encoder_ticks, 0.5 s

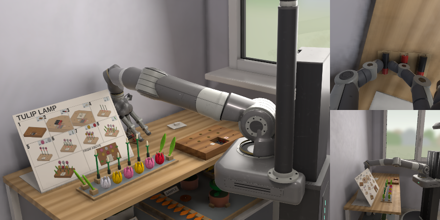R joints -9 73 -63 57 32 86 120, 763 -240 829, 4 -13 -99, -100 8 -5, 8, tips 0 -16 176, 30 124 158, 0 16 178, -30 124 158. Torso joints 677. Base. Camera -342 1381 1608, 45 -83 -33, -89 -46 -6
1944,2873,1327,2701,2408,3021,3414,8,0,-16,176,30,124,158,0,16,178,-30,124,158,677,0,0,2048

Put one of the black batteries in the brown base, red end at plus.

1943,2862,1327,2704,2395,3030,3401,0,0,-12,174,30,113,166,0,7,175,-30,113,166,677,0,0,2048
